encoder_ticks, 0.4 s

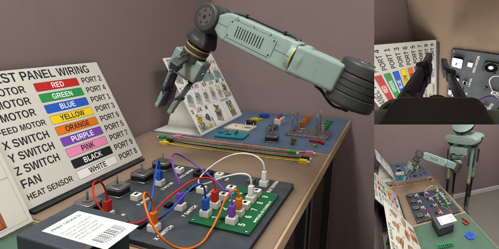R joints -23 102 71 77 -89 -81 74, 869 -239 1021, 39 -33 -86, -65 56 -51, 20. Torso joints 599. Base. Camera 1065 800 1199, -23 -95 -22, -97 23 0
1788,3206,2861,2921,1035,1128,2895,20,599,0,0,2048

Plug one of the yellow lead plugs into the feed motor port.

1877,3204,2882,2909,1037,1161,3192,20,599,0,0,2048
